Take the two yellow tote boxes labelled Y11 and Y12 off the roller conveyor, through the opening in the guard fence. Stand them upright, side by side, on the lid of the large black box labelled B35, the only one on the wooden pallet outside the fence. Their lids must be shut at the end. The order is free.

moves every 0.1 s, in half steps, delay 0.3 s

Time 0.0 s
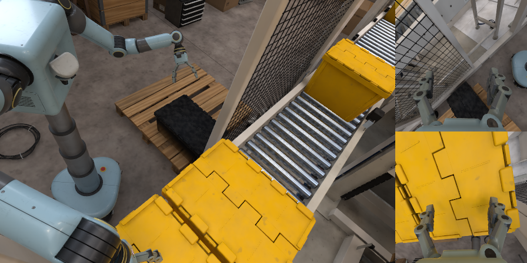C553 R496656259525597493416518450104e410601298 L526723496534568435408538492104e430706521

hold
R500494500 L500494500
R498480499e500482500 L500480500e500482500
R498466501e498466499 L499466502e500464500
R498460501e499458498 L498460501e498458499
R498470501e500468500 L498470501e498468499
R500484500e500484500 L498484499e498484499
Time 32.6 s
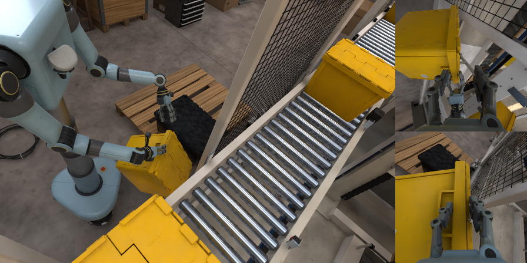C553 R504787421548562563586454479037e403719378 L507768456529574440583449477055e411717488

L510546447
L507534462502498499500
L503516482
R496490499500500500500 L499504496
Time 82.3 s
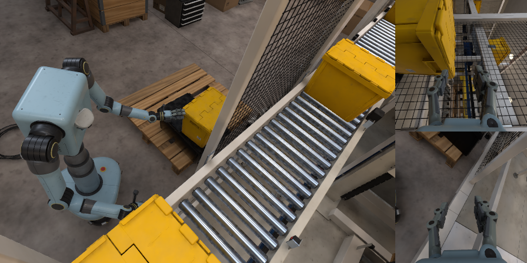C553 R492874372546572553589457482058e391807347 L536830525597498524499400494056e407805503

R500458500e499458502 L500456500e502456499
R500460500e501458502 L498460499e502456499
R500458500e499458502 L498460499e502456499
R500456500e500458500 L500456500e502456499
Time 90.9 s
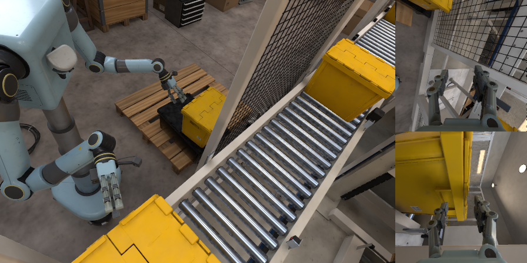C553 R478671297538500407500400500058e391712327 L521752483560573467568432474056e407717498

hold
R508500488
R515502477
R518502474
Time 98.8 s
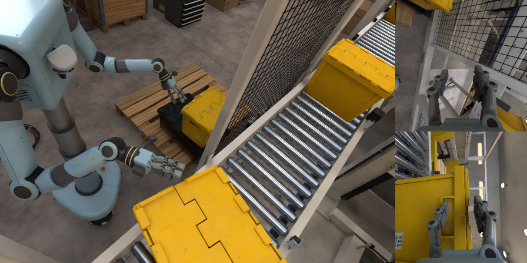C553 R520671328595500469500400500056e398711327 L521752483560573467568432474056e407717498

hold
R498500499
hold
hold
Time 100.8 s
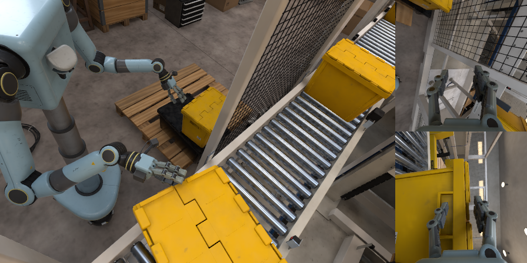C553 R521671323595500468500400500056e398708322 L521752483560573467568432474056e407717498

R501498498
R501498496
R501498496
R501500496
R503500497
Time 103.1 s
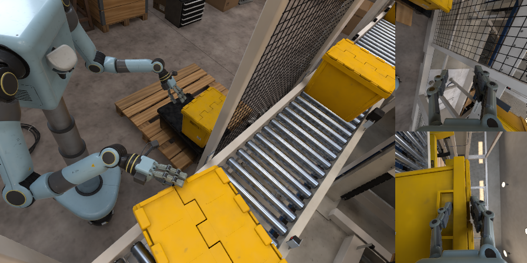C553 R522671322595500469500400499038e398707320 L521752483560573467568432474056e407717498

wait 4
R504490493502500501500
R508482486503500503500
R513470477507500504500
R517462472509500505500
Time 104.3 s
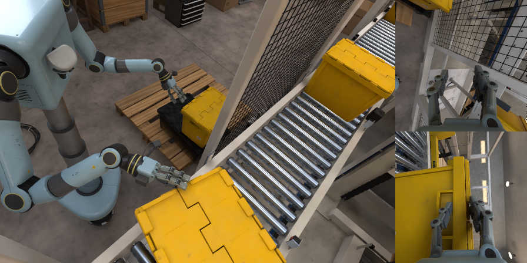C553 R524666318595505469504400494038e402701314 L521752483560573467568432474056e407717498

R513420485520500510500
R507420496520500510500
R503426505521500508500
R501434511519500508500
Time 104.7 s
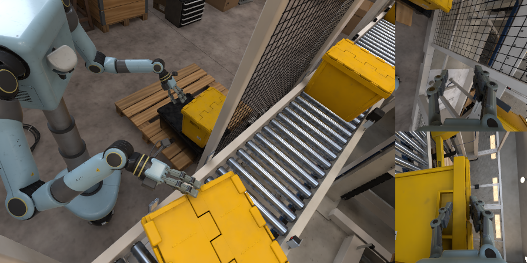C553 R530655310594518470513403482038e413691307 L521752482560573467568432474056e407718498

R497438516519500508500
R494442521519500508500
R493446525521500508500
R493450525521500508500
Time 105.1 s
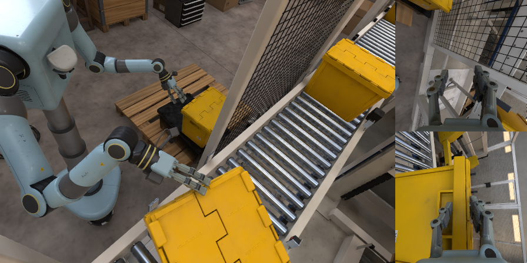C553 R531642309591532474523409467038e427682308 L521752483560573467568432474056e407718498

R493456523521500508500
R495464515519500508500
R499470502517502507500
R505478491513502504500
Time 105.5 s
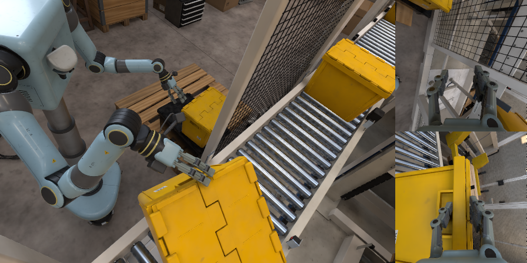C553 R531633312587545480532418453038e439674314 L521752483560573467568432474056e407717498

R506482485511500503500
R504486487508500502500
R500488494506502500500
hold
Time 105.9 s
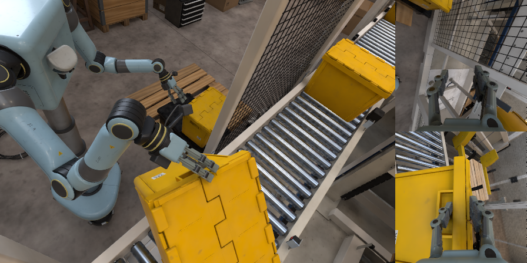C553 R532628312583554486538427443038e445667316 L521752483560573467568432474056e407717498

hold
hold
R501490496504500499500
R506490485506500500500
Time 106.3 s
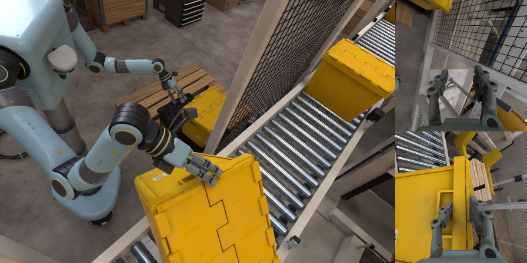C553 R533627310582556488539429441038e446665316 L521752483560573467568432474056e407717498

R514490475508502502500
R521490465511502503500
R528494454513502506500
R531496447515502506500
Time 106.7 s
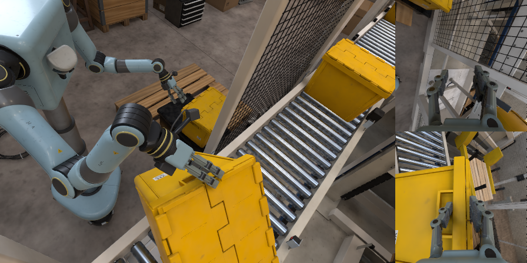C553 R534627308582557489540431440038e447663316 L521752483560573467568432474056e407717498

R532498441517502507500
R530500436517502507500
R522500433517504505500
R513500435516504503500
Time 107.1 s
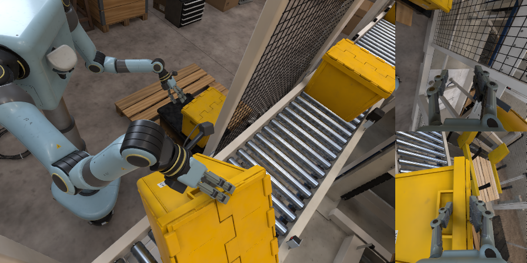C553 R540625299579562495544439434038e450654316 L521752483560573467568432474056e407717498

R504496453512504502500
R499492477508502502500
R497478497506502502500
R493462510506500502500
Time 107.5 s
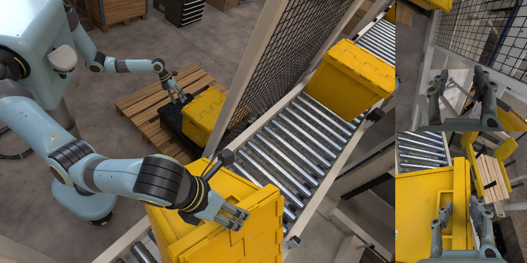C553 R547625285576565503547449428038e451640315 L521752483560573467568432474056e407717498

R490448518504498499500
R489444522503498497500
R489450517
R490460512499500496500
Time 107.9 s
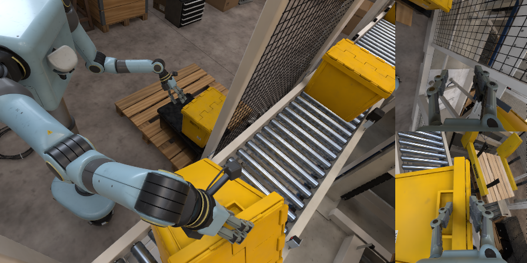C553 R547624282574567505547454425038e452633316 L521752482560573467568432474056e407718498

R494476507
R494484505
hold
hold
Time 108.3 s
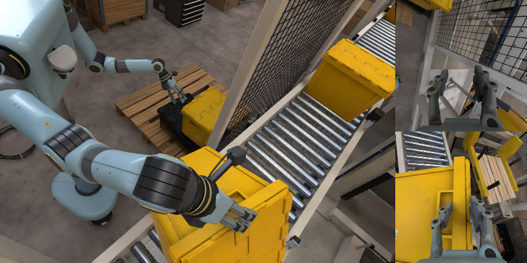C553 R546616285574567507548455424038e453627318 L521752483560573467568432474056e407717498

hold
hold
R491486503
R488484505
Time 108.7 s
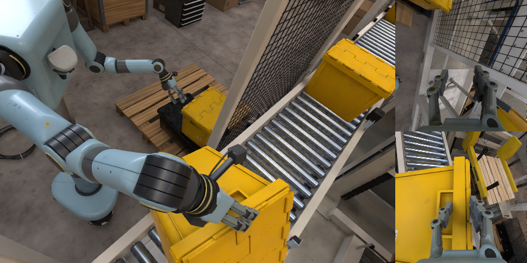C553 R547616285574566507548455425038e453627318 L521752483560573467568432474056e407717498

R488484507
R490486505501498496500
hold
R493488502501500498500
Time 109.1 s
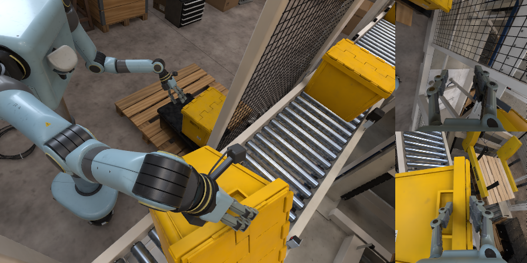C553 R546615285574567507548455425038e453627318 L521752482560573467568432474056e407717498

R493488502
R492484506
R493482510
R492478514
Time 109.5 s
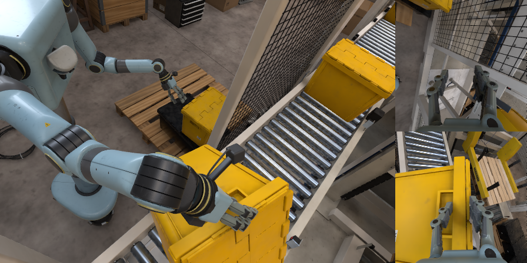C553 R546615285575566508548455425038e453628318 L521752483560573467568432474056e407717498

R492476519502500499500
R493470525
R490464533502498501500
R490458539
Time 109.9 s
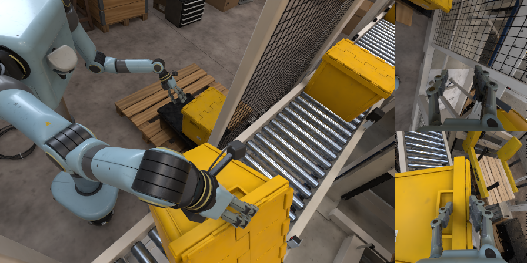C553 R546614287574566508548455424038e453627318 L521752483560573467568432474056e407717498

R491452545
R492448554501498498500
R494444561
R494442569501496498500
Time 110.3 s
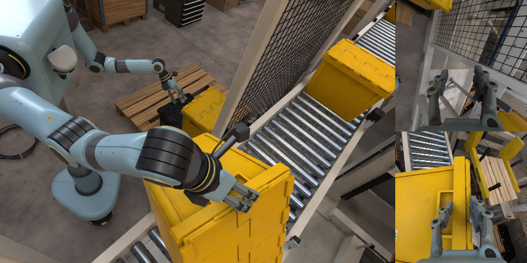C553 R546609293573568509549457424038e454624321 L521752483560573467568432474056e407717498

R494440577501494498500
R491444585501490496500
R490452589501486496500
R489466586501484498500
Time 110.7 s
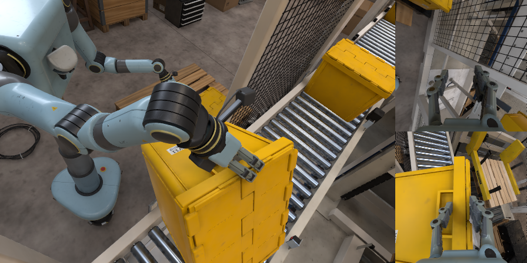C553 R546599306573568510550457425038e457620327 L521752483560573467568432474056e407717498

R486480581501482498500
R482496574502482499500
R479508565502480499500
R475522557500478500500
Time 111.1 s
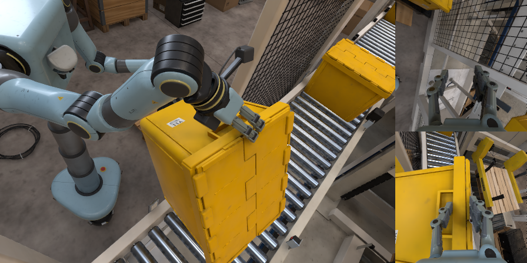C553 R545592324572568517557457430038e460617335 L521752483560573467568432474056e407717498

R469530549501476498500
R461540540501474496500
R454546536504474495500
R445546530504474495500
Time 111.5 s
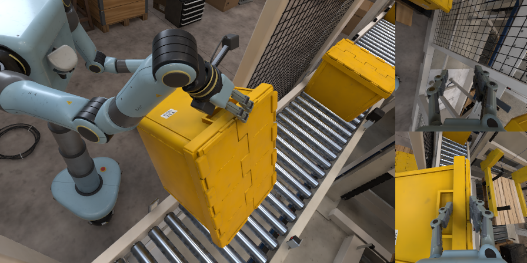C553 R542597338568567528567457440038e463624338 L521752483560573467568432474056e407717498

R438540525504476495500
R432536524502478494500
R427536526499480496500
R424536530499478498500
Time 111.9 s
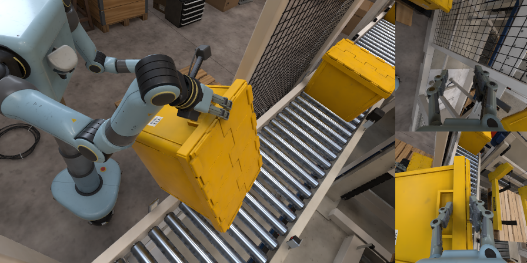C553 R533608346564564542576455452038e462640333 L521752483560573467568432474056e407717498

R421536533498478499500
R418532536500478500500
R416526536499478502500
R414520535499478504500
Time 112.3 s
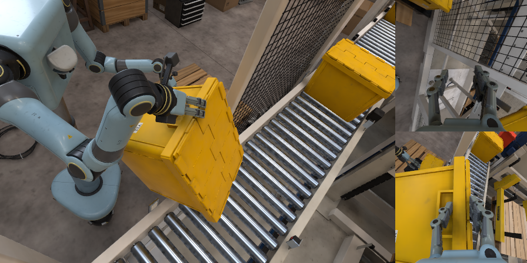C553 R519617352559563550581453465038e456654325 L521752483560573467568432474056e407717498

R411520532499480504500
R413522532499484502500
R416524536499486502500
R422522539499486502500
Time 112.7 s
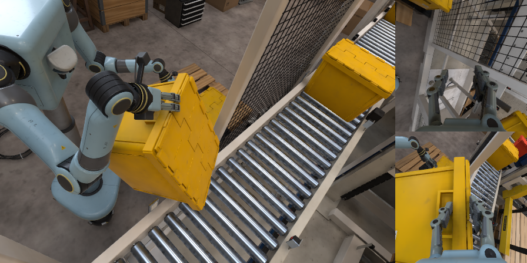C553 R502624360549565558586454478038e449661319 L521752483560573467568432474056e407717498

R429516541499486502500
R437514542499486502500
R446514540499488502500
R454520536499490502500
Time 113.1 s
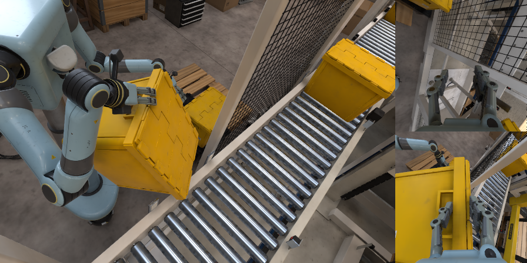C553 R486630368543566562588455487037e441666312 L521752483560573467568432474056e407717498

R462524535501490502500
R472530531502490501500
R479534527502492501500
R487542521
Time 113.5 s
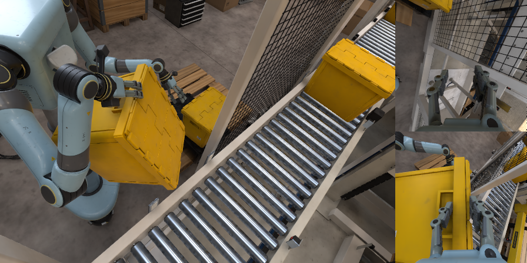C553 R475636377537567564590456495037e440670312 L521752483560573467568432474056e407717498

R492550519501496502500
R496552513
R497546510
R499534504
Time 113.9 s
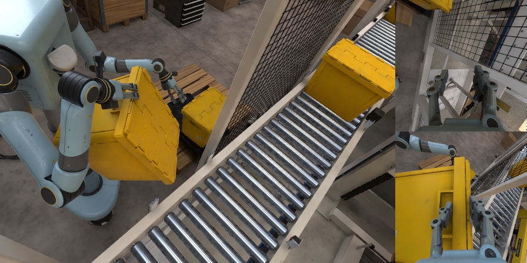C553 R472646383534567566590456499037e436677313 L521752483560573467568432474056e407717498

R498520501500500500500
R496506499
R496496499
hold
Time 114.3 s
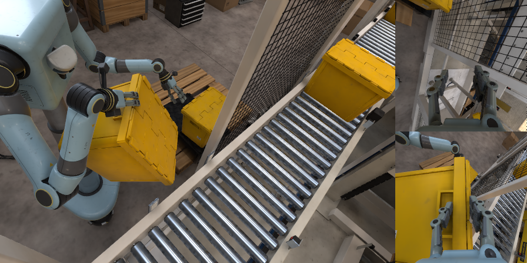C553 R473656385533567567590456500037e430686315 L521752483560573467568432474056e407717498

hold
hold
R496492499502500501500
R497494497
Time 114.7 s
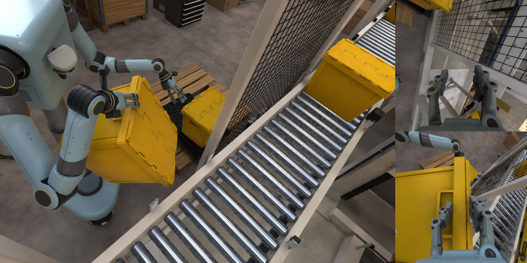C553 R472657385532568566590457500037e429687315 L521752483560573467568432474056e407717498

R499494498
hold
R499492502502502501500
R498492501
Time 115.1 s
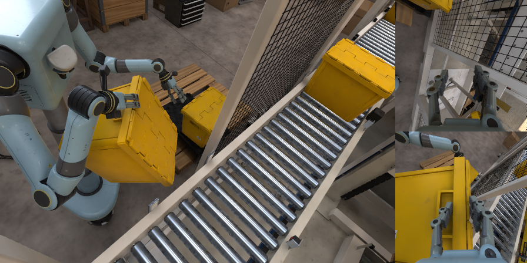C553 R473658385532567566590457500037e428687314 L521752483560573467568432474056e407717498

hold
hold
R498496499
R501502504
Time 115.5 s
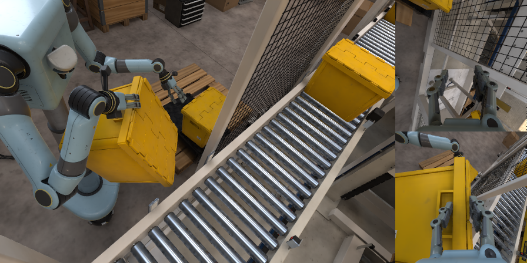C553 R473658385533567566590457499037e428688315 L521752483560573467568432474056e407717498

R503510509501500498500
R504520514
R506532516502500499500
R509546519502500499500
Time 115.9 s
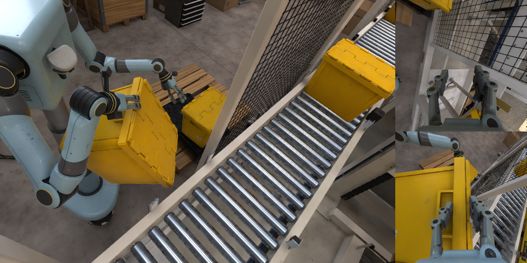C553 R474659386533568566590457500037e428689316 L521752483560573467568432474056e407717498

R510562524
R509574526502502501500
R509582526
R508584523502502501500
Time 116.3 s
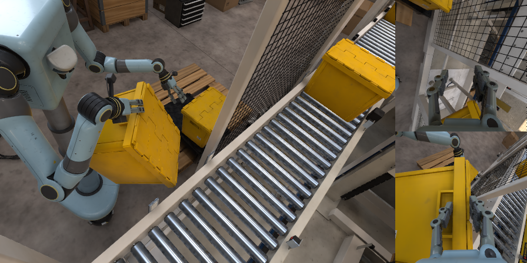C553 R476670389534567566589455500037e425698324 L521752483560573467568432474056e407717498

R506584521502502501500
R504584520502504501500
R503584520
R503584520502504501500
